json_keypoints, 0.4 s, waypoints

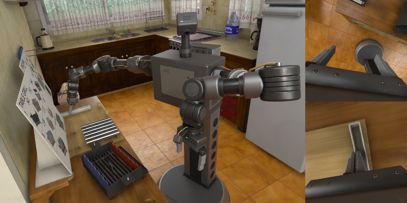R 405 -799 39, 33 -10 -94, -31 -95 0, 2. L 421 279 204, 5 -4 -100, -23 -97 3, 110. Base. Camera 954 646 785, -62 -64 -45, -68 73 -8
{"right": {"points": [366.3, -786.2, 152.1, 408.7, -788.1, 39.3, 401.9, -809.0, 39.3]}, "left": {"points": [415.0, 283.9, 324.0, 406.7, 215.6, 206.1, 436.1, 342.2, 202.4]}, "base": [0.0, 0.0, 0.000]}

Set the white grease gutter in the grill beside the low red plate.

{"right": {"points": [366.8, -776.3, 171.6, 409.1, -779.0, 58.9, 403.1, -798.1, 58.9]}, "left": {"points": [414.7, 283.9, 324.4, 406.7, 215.5, 206.6, 436.0, 342.1, 202.8]}, "base": [0.0, 0.0, -0.001]}
